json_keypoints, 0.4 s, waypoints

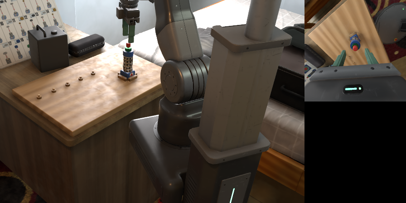R 563 -9 205, 0 0 -100, -100 2 0, 59. Base. Camera -689 450 797, 75 -35 -55, -38 -92 6
{"arm": {"points": [563.6, -9.0, 324.7, 602.7, -9.5, 204.5, 523.3, -7.8, 204.8]}, "base": [0.0, 0.0, 0.000]}

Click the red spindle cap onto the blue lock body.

{"arm": {"points": [564.1, 44.1, 351.7, 603.1, 43.6, 231.5, 523.7, 45.3, 232.0]}, "base": [0.0, -0.1, 0.000]}
